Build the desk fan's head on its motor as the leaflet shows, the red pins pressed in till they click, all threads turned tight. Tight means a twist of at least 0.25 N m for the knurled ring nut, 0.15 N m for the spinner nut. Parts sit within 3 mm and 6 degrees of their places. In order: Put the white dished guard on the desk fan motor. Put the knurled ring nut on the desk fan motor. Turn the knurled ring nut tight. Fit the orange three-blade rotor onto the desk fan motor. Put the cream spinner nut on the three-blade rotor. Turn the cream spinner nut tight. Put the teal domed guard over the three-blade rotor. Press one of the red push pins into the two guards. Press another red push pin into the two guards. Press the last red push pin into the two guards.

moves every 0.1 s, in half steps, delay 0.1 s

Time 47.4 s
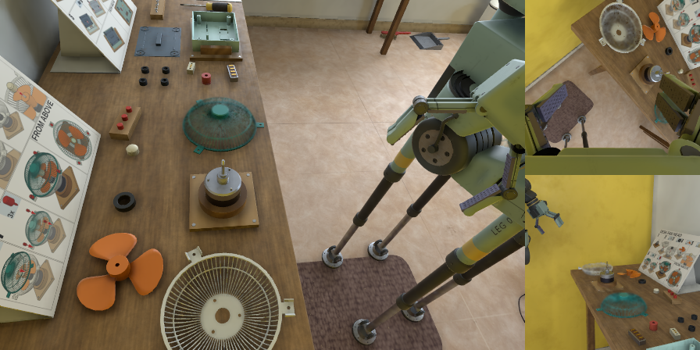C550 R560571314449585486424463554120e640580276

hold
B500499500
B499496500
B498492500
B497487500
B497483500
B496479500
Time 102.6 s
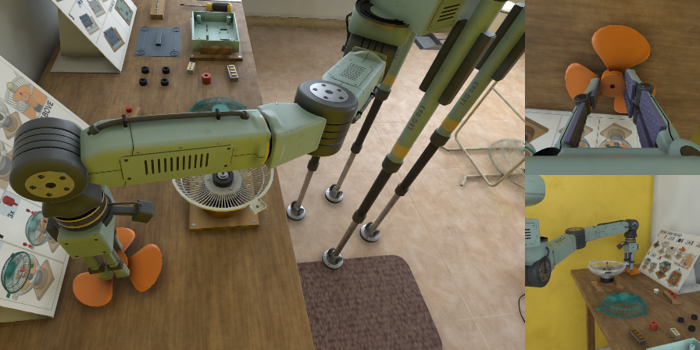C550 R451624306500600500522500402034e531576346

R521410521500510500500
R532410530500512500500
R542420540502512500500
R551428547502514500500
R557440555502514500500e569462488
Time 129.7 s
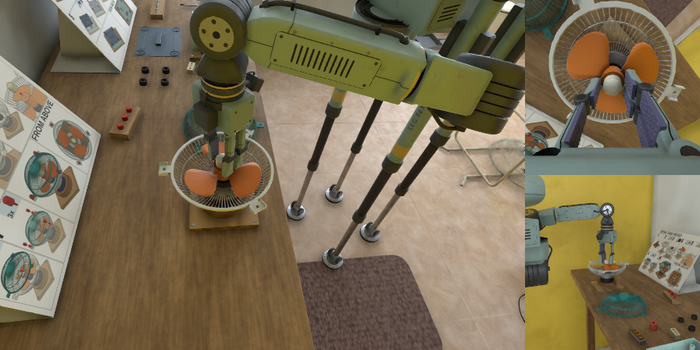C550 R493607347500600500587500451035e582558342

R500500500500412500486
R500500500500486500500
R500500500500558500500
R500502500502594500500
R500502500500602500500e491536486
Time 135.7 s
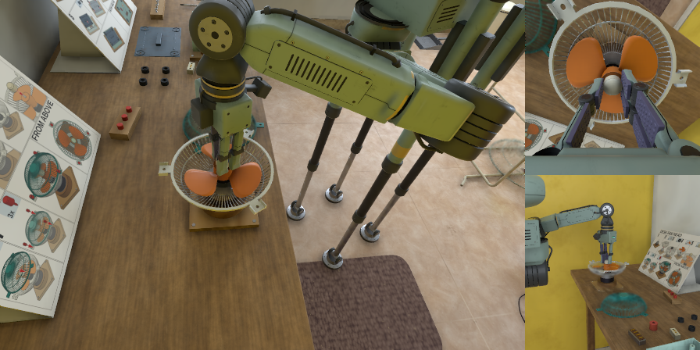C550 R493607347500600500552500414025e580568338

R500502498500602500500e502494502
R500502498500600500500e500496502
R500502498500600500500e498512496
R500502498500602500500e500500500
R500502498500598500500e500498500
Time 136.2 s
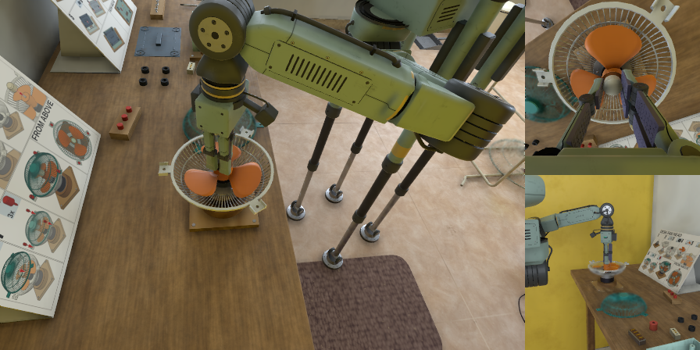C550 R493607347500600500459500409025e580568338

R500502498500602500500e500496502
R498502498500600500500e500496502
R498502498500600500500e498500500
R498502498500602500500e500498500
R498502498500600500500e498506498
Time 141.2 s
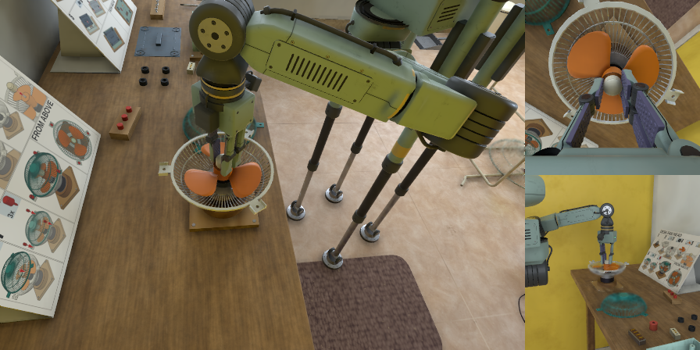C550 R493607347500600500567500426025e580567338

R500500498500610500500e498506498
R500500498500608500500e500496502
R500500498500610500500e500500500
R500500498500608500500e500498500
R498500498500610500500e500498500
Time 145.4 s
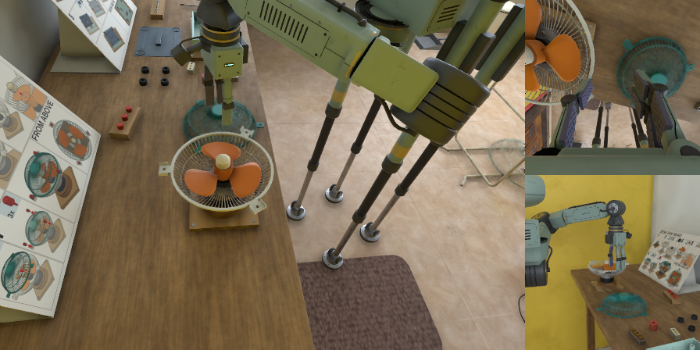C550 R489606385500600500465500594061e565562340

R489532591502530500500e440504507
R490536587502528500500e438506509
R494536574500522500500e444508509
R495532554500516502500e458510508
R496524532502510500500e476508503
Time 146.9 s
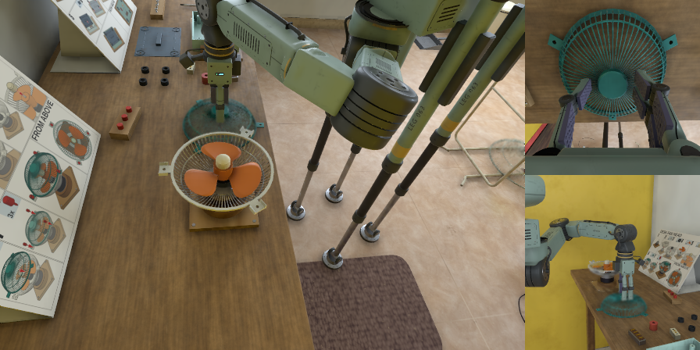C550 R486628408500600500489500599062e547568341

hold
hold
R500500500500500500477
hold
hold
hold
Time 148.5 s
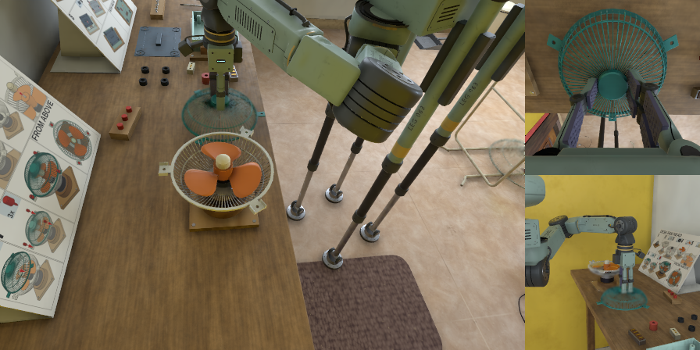C550 R486617408500600500482500598042e548564343

R503398472500464500500e531450514
R505408452500462498500e541460510
R507422434500462498500e548470505
R508440417500462500500e554480501
R509456409498460500500e554488497
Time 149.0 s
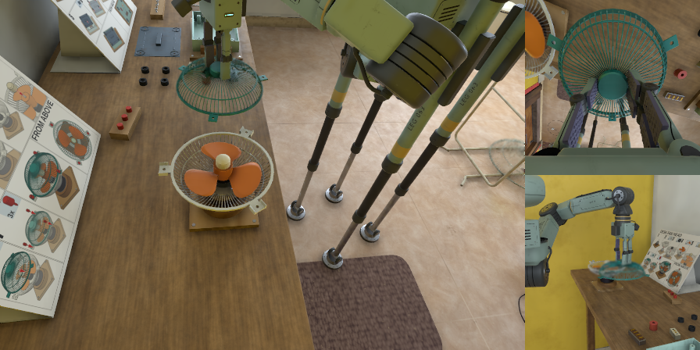C550 R487589396500600501447499585042e561550346

R511472405498462500500e550494497
R511480399498462500500e548498498
R511488395500462498500e544502498
R510496393500462500500e540504496
R510508391498464500500e536508494
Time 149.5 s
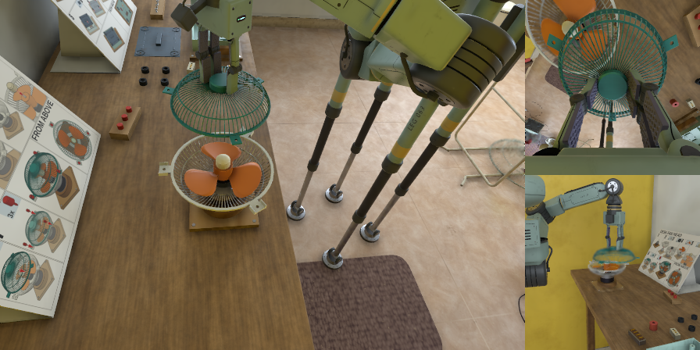C550 R490583371500600501423499563042e572550345

R511520397498468500500e530512494
R508536421498472500500
R505548450498480500500
R503554476498490500500
R500550494e510520491
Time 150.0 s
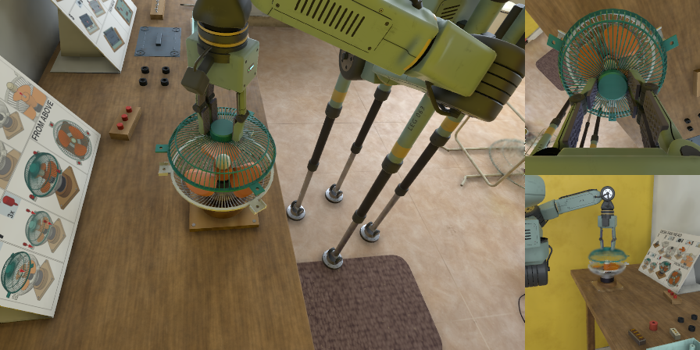C550 R493590348500600501408500539042e579555343

R500532500e506510496
Re502502500
hold
hold
hold
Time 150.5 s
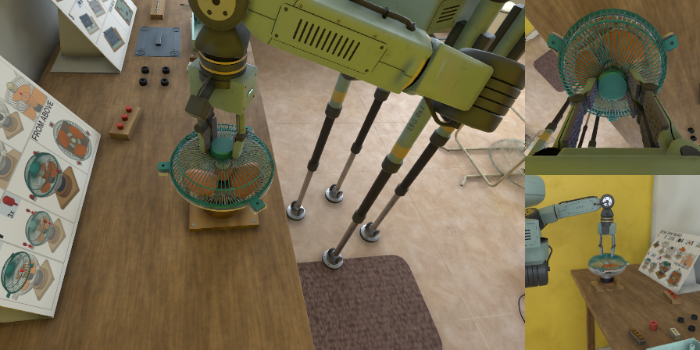C550 R493597347500600500407500538042e580557342

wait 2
R500502500
R500502502500498500500
R500504502
R500506500
R500510500
R500508500
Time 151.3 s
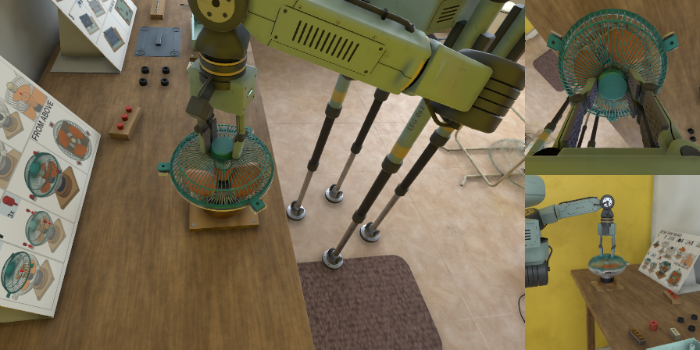C550 R493598347500600500407500537042e580558342

R500506500
hold
hold
R500502500500500500514
hold
hold
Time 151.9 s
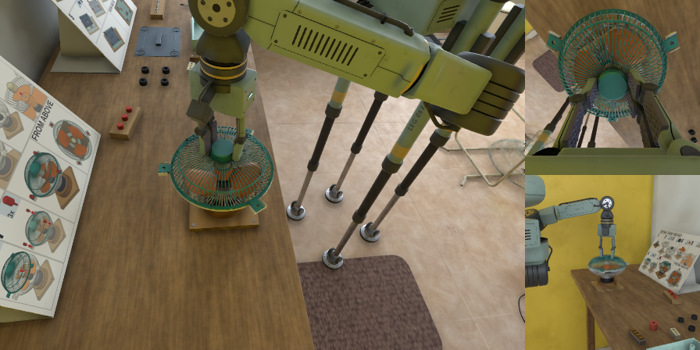C550 R493599347500600500407500537044e581559342

hold
hold
hold
R498488500
R496468502
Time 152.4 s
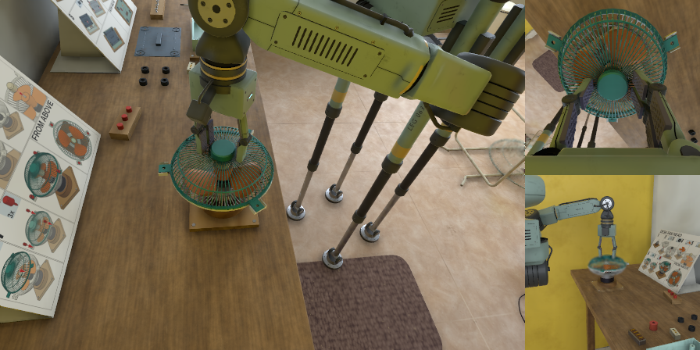C550 R493599347500600500407500537056e580558342

R485460513500498500496e478476509
R465472526e462474510
R446490539500498500492e444482507
R428510550500498500500e428490506
R419520558500496500491e416494508
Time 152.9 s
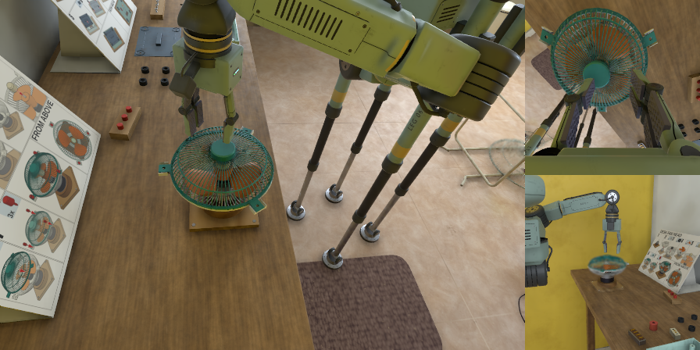C550 R483593354500600500407500536047e568553344

R417528560500496500500e415498512
R415534560500496502490e408520509
R417536556500494502500e408540505
R417540558500494502490e409532515
R417542560500496500500e413520525
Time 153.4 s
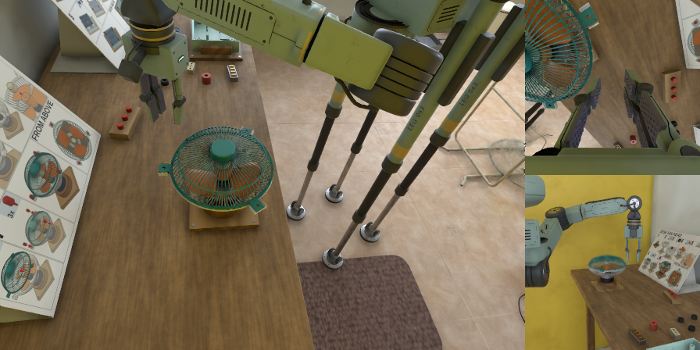C550 R460601370500600500405500531033e543559347

R419542558500496502495e417516530
R417544558500496502500e420518536
R419544556500496502500e420522540
R423542554500496502500e426524542
R432540548500496502500e436524541
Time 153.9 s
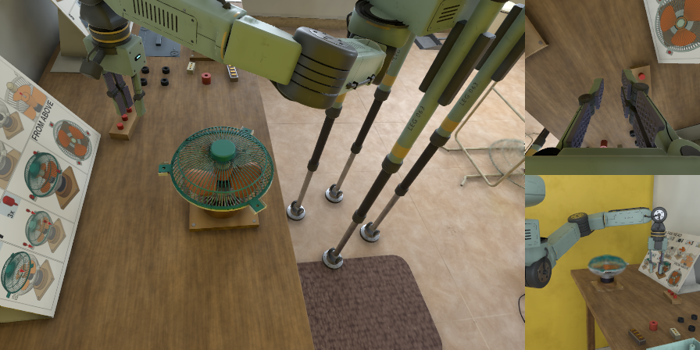C550 R440612384501600500404501528026e524563355

R444534539e450520537
R463520524
R486508509
hold
hold
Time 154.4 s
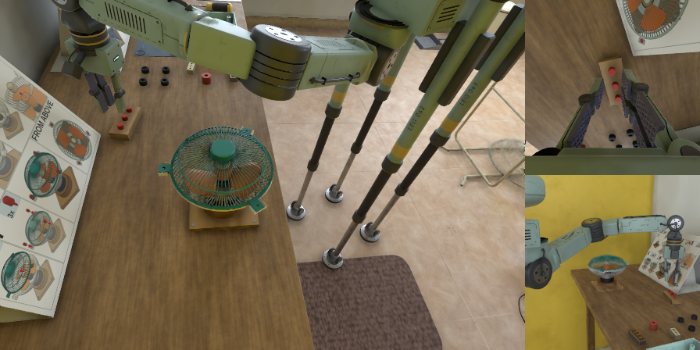C550 R427619393500600500403500526026e512567363

hold
R500514498
R500530496
R500544496
R500548498
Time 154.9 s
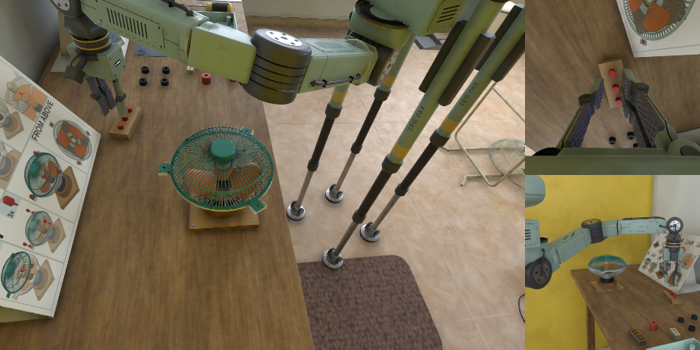C550 R427623393500600500404500526026e512570362

R500544498e502514494
R500532498
R502514500
hold
R500500500
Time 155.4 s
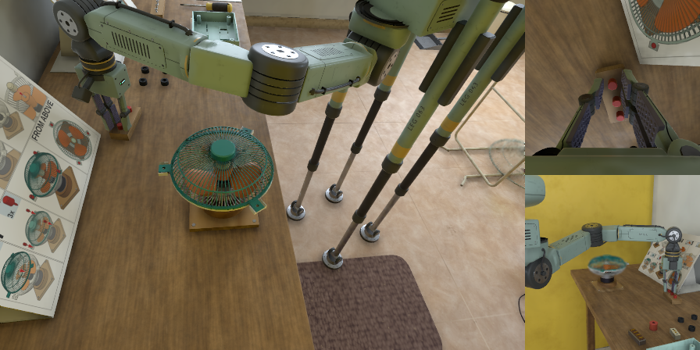C550 R428632392500600500403500526026e512573361

hold
R500500500500498500474
hold
hold
hold
hold
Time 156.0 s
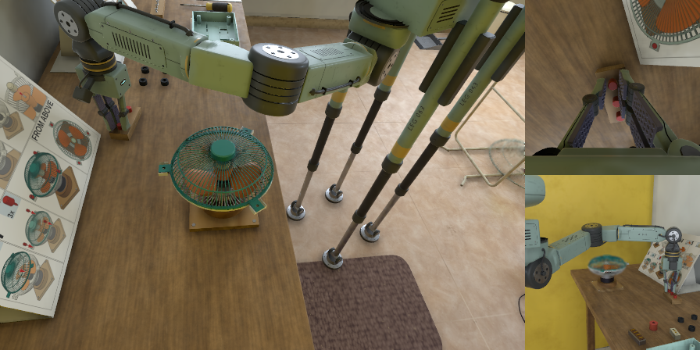C550 R428632392500600500403500525012e512573361

hold
hold
hold
R500498500
R500482498500502500500
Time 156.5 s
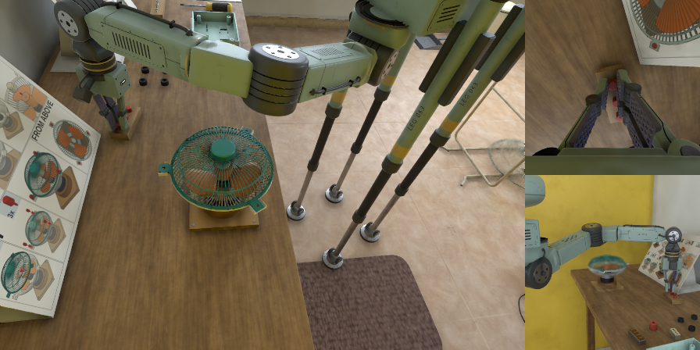C550 R428632392500600500403500525011e512573361

R502466496500504500500
R511454485500508500500
R523448471500514500500
R536446454500520500500e539472476
R545446442500524500500e552470469
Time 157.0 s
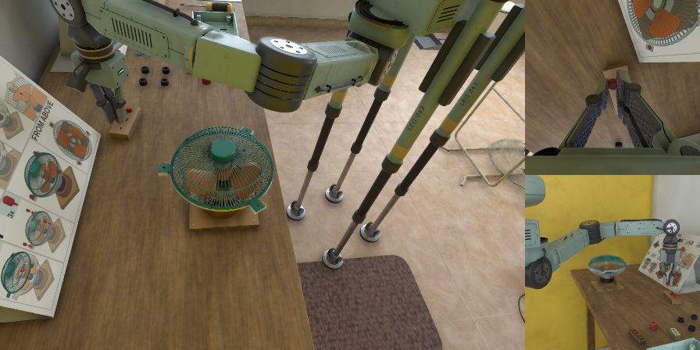C550 R431621388500600500406499534011e518568358

R553446433500528498500e556476467
R554450431500532498500e556486467
R552456431500532498500e557488471
R554458429500532498500e557488473
R556460429500532498500e557490475
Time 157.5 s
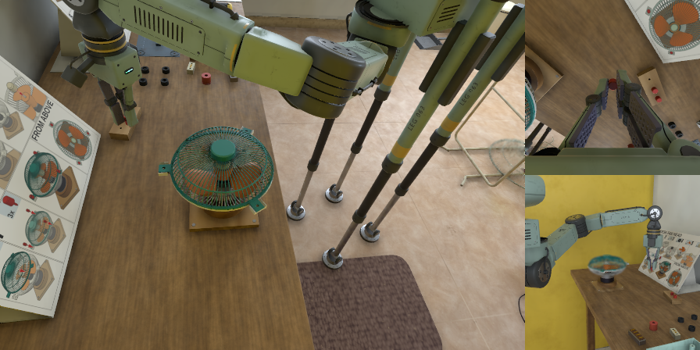C550 R446607369500600500419500559011e534563349

R556464427500530500500e559492477
R556472427500528500500e557494479
R554478431500526498500
R549488437500522498500
R541500448500518500500
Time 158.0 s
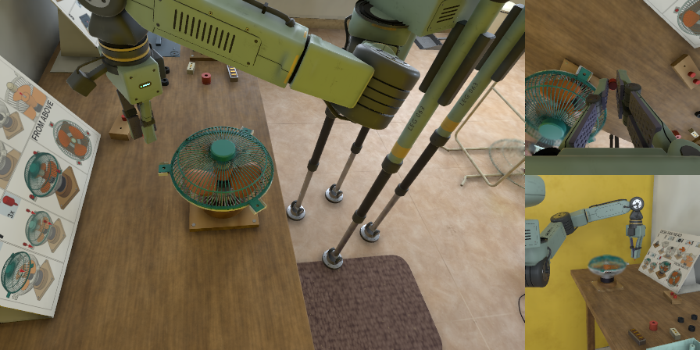C550 R460599351500600501436499577011e547562344

R524514467498512500500
R513524483e516508493
R504520496500502498500e506502498
hold
hold
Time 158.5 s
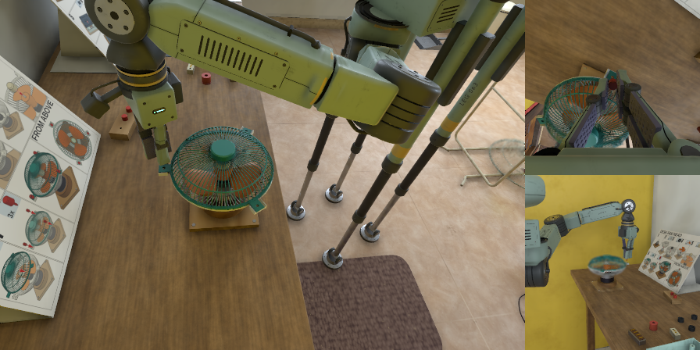C550 R466602343500600500444500583011e553565341

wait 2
R500500500
R500504500
R502508500
R502512500
R500514500
R500516500
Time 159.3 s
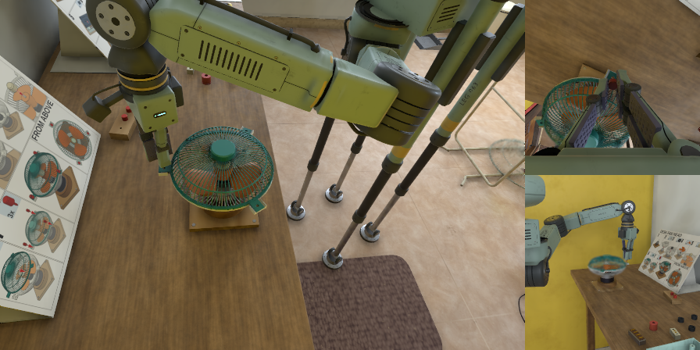C550 R466604343500600500444500583011e554566341

R500516500
R500520500
R500524500
R500526500
R500530500
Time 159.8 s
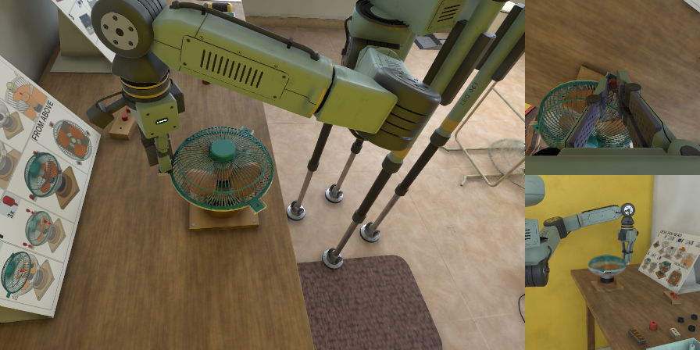C550 R466607343500600500444500583011e554567340

R498532500
R500526500
R500528500
R500526500
R500520500
R500514500e502498500
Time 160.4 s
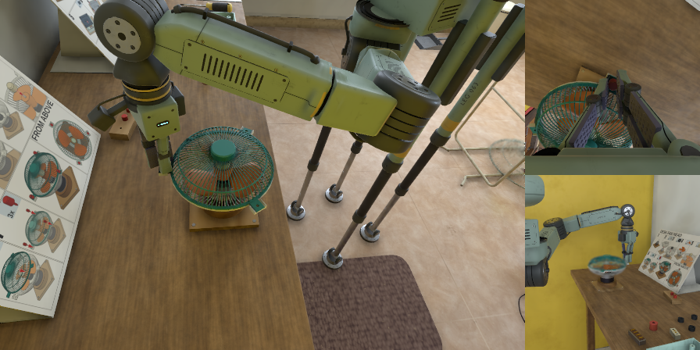C550 R466608343499600500444500583011e554568340

R500506500
R500500502
R500498502
hold
hold
R500498502500500500510
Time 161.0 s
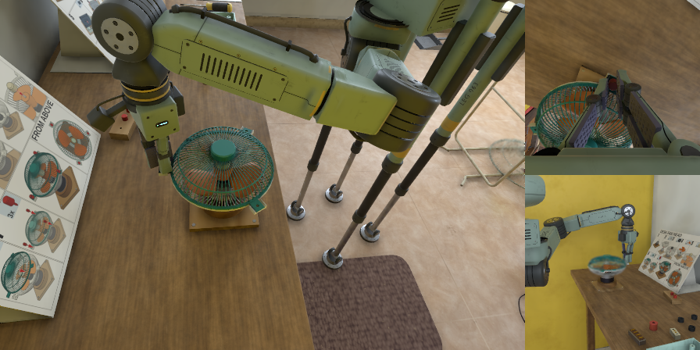C550 R466608343500600500444500583011e554567340

R500498502500500500507
hold
hold
R498490500
R496472504500498500500
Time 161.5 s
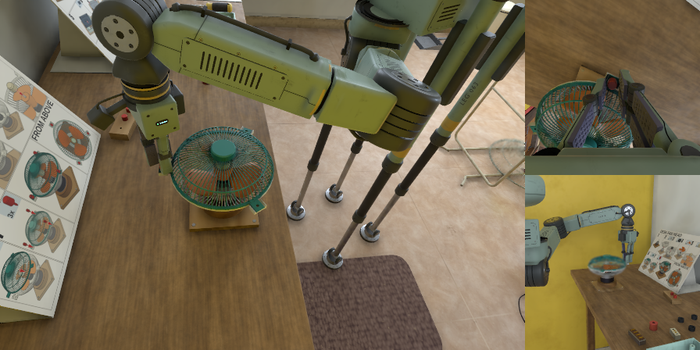C550 R466608343500600500444500583018e554567340

R487468519500492500500
R474478537500488500500e473484513
R461496558500482500503e461484518
R452508575500476500500e451488521
R444518583500472500505e443494523
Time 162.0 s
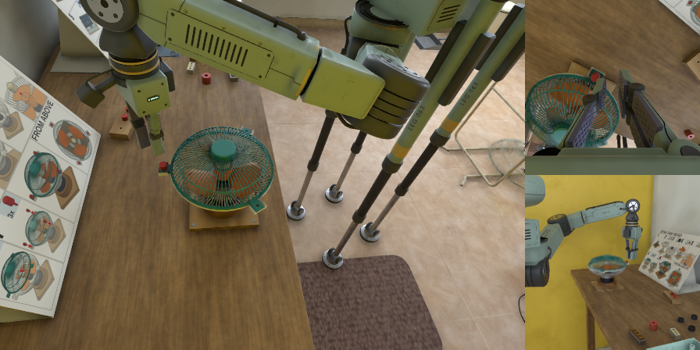C550 R459603353500600500435500576020e545563344

R444522583500468500500e439498525
R444526583500466500500e439502527
R444528585500466502500e440500531
R444530585500466502503e438502535
R446530583502468500500e438508537
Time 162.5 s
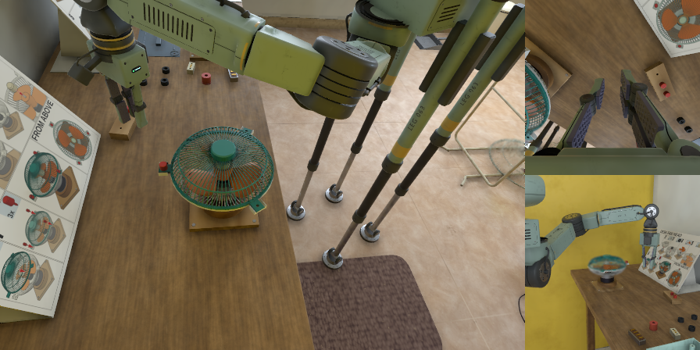C550 R445608374500600500417500555023e531562351

R446532583502470502500e438510539
R446534581500472502500e438510543
R453528569500476502500e446510541
R463522554500482500500e458510536
R478516533500490500500
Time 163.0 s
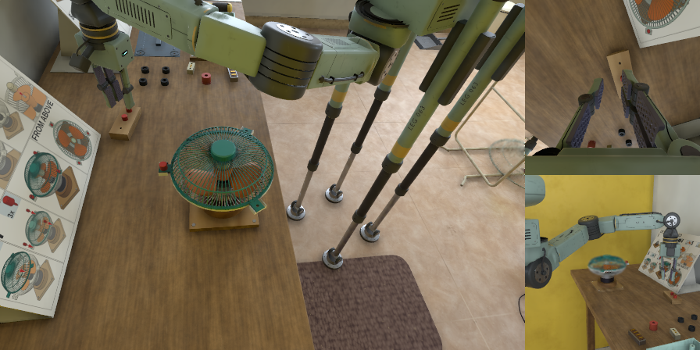C550 R431617396500600500405500530026e514565362

R491506515
hold
R500500500500500502500
hold
hold
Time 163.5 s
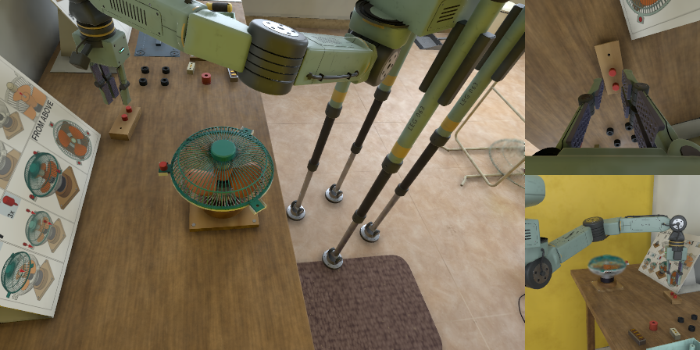C550 R428619400500600500403500526026e511566365

R500514500
R500532500
R500546498
R500550498e502518492
R500542500
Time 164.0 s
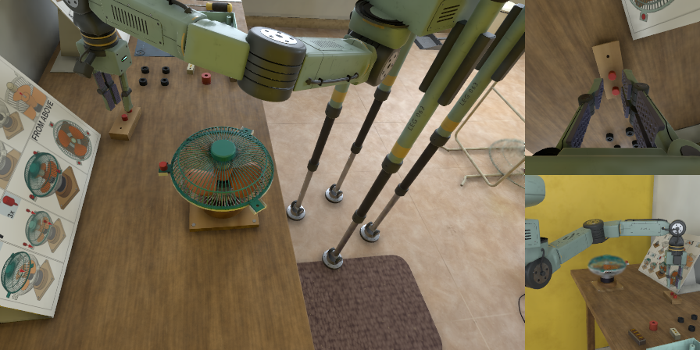C550 R428625400500600500403500526026e510569364

R500532500
R500518498
hold
hold
hold
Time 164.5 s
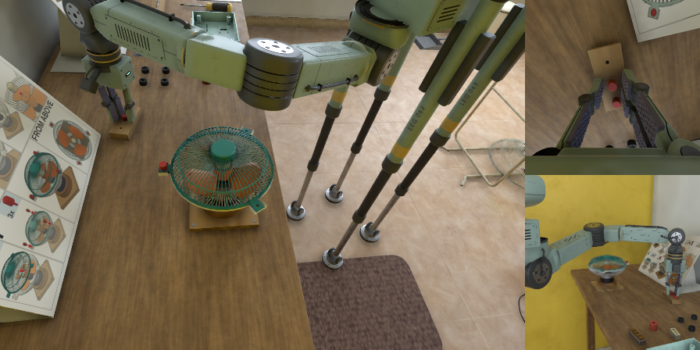C550 R428632400500600500403500526026e510572363

hold
R500500500500500500474
hold
hold
hold
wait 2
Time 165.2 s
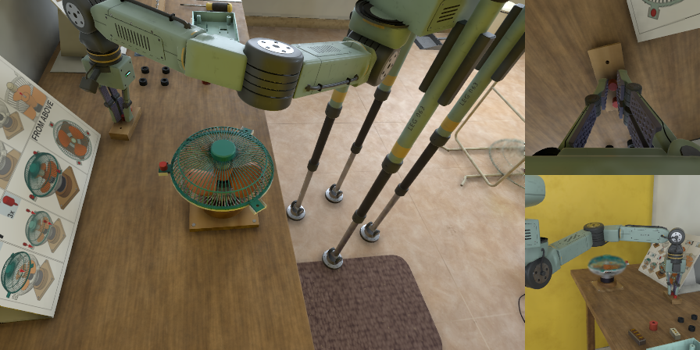C550 R428632400500600500403500526012e510572363

hold
hold
hold
hold
R500496500
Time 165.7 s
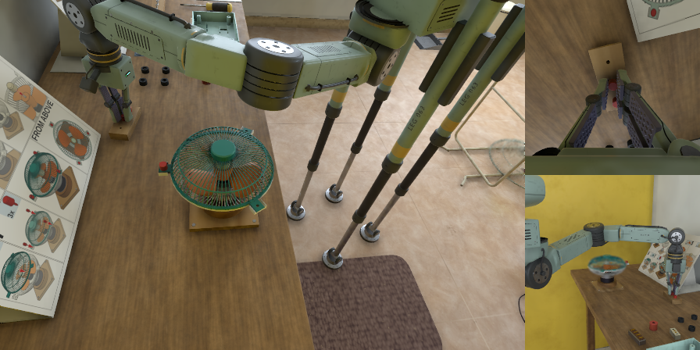C550 R428632400500600500403500526011e510572363

R502480500
R508464498500502500500
R524454491500506500500
R543450484500510500500e539468476
R565448477500514498500e556464465
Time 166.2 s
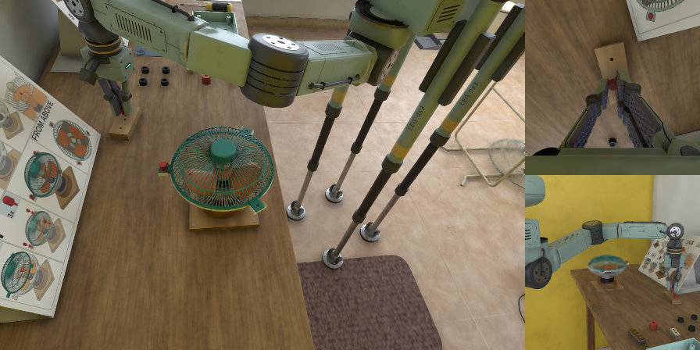C550 R430625399500600500404500528011e512569362

R577450470500518498500e564470461
R586454465502520498500e576476456
R590458465502520498500e580480458
R592460465500522498500e580484462
R592462465500522498500e582488466
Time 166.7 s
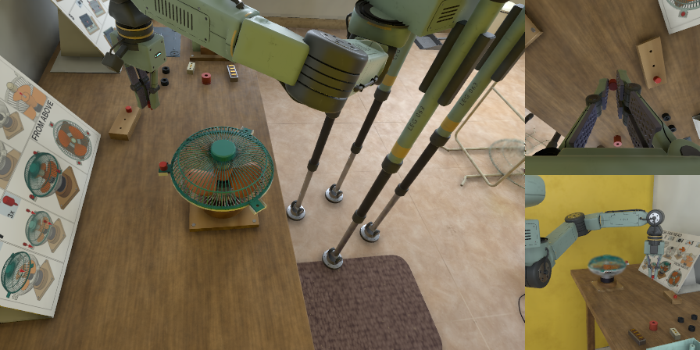C550 R451612391499600500410499543011e532561351

R592464465500522498500e586494467
R592468465502522498500e587500471
R594470463500522498500e589504475
R594472463500522498500e589508479
R594476463500520496500e589510483
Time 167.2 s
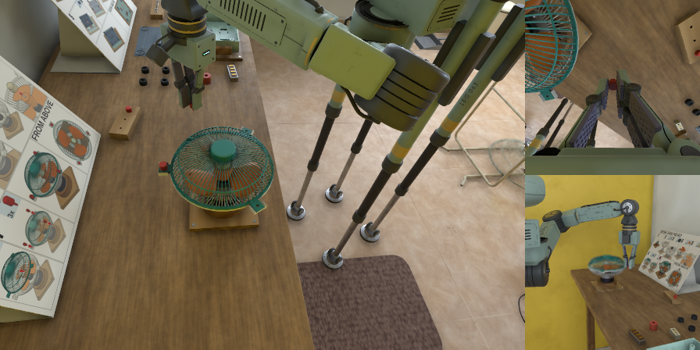C550 R479602381499600500422499563011e561560341

R594482465502518496500e587518485
R581492470502516498500e578522490
R567502474500512498500e574508500
R545516482500508498500e561490509
R524524491e536494506
